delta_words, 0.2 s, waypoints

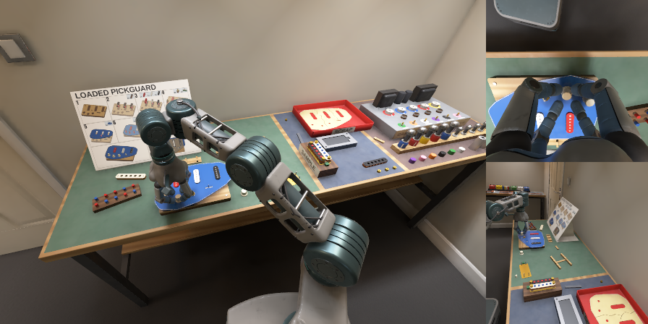R -214 551 420, 0 100 0, -86 0 51, 28, tips 0 -24 156, 23 0 157, 0 23 157, -23 0 157. Base. Head -3 44. Camera 611, 0 69 72, 100 0 0

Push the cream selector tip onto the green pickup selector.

R right 8 up 31 away 1 tipaway 0 open 6t500498501i504500500m500503500r497500500 B500500500 E504501
